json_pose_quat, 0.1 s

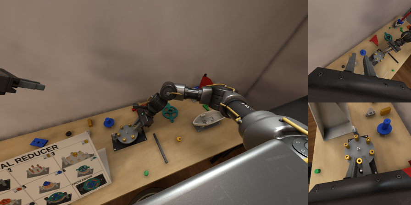R 495 -53 101, 0 66 -75, 100 0 0, 15. L 598 252 415, 41 -49 -77, -77 -64 0, 23. Base. Camera 124 -28 711, 62 -23 -75, -35 -94 0
{"right": {"position": [0.495, -0.053, 0.101], "rotation": [0.248, -0.663, -0.661, -0.248], "gripper": 0.015}, "left": {"position": [0.598, 0.252, 0.415], "rotation": [0.145, 0.852, -0.398, 0.310], "gripper": 0.023}, "base": [0.000, 0.000, 0.000]}

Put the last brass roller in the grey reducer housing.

{"right": {"position": [0.494, -0.052, 0.092], "rotation": [0.247, -0.663, -0.661, -0.248], "gripper": 0.000}}
